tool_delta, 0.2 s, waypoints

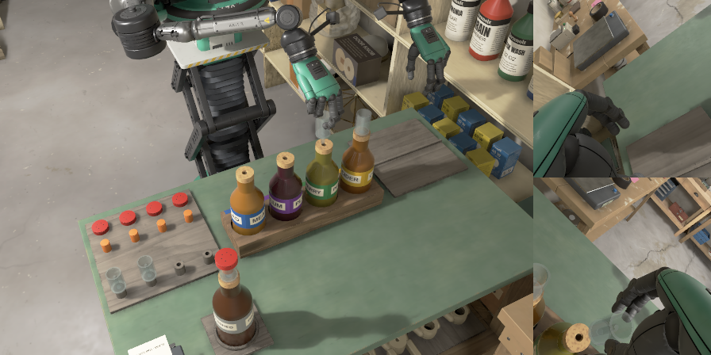R 100 734 900, -1 100 0, 58 0 -82, 27, tips 15 26 124, 24 68 125, 6 67 125, -10 43 56, -22 41 51. L 357 786 1093, -1 100 0, -48 0 88, 53, tips 15 -13 124, 24 -80 126, 7 -81 125, -10 -40 66, -22 -40 59. Base. Camera 1043, -2 71 70, 100 3 0

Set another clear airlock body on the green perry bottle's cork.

R510496510500500500486t501511497i499494499m500495498r500500500l500500500 L500501499500500500501t500500500i500500500m500500500r500499499l500500500 B500499500
